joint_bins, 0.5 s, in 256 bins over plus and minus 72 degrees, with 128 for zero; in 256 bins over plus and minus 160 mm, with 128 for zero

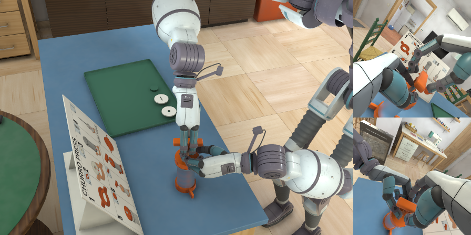R joints 128 50 -113 116 76 -40 24, 670 -85 216, 0 -1 -100, 65 76 0, 45, tips 21 25 153, 34 94 155, 9 87 155. L joints 33 12 -21 117 38 -45 59, 666 -81 166, 13 -95 -30, -99 -13 0, 9, tips 21 -37 152, 23 -78 154, 9 -55 80. Torso joints 456. Base. Camera 1216 551 1065, -46 -58 -67, -80 60 3

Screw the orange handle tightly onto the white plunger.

128 129 128 127 135 129 117 30 128 135 128 128 116 128 128 122 128 127 132 130 130 132 127 128 59 128 134 129 128 123 129 128 128 134 128 128 128 128
